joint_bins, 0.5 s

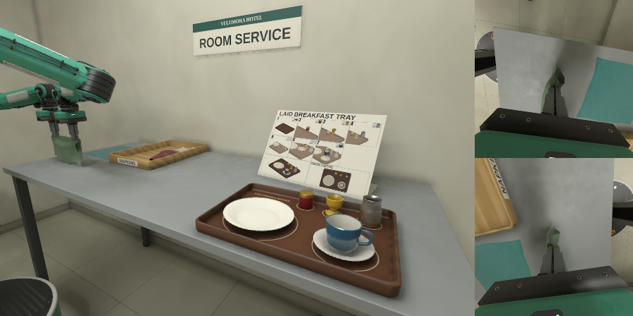R joints 62 31 -86 112 -119 89 -7, 467 -73 136, 3 0 -100, -100 2 -3, 2. L joints 45 32 -67 114 -127 100 159, 469 107 135, 2 0 -100, 100 -2 2, 2. Torso joints 788. Base. Camera -118 -1288 335, 83 49 -25, 51 -86 0

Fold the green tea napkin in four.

138 122 132 113 122 125 119 0 141 129 129 118 122 120 117 0 129 128 128 128
